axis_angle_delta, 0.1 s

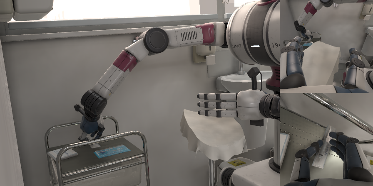R 724 -427 712, -3 -66 -75, -86 -37 36, 17, tips 0 -18 145, 23 16 146, 0 16 146, -23 18 146. L 446 70 899, 9 -99 -7, -100 -8 -6, 126, tips 0 76 145, 23 -74 147, 0 -74 147, -23 -74 147. Camera 998 716 1092, -41 -90 -18, -90 42 -8

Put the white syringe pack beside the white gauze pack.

right position: 0.0 0.0 0.3; gripper: 1.0; thumb: 0.0 0.4 -0.2; index: 0.0 -0.2 -0.1; middle: 0.0 -0.2 -0.1; ring: 0.0 -0.4 0.0
left position: 0.0 0.0 0.0
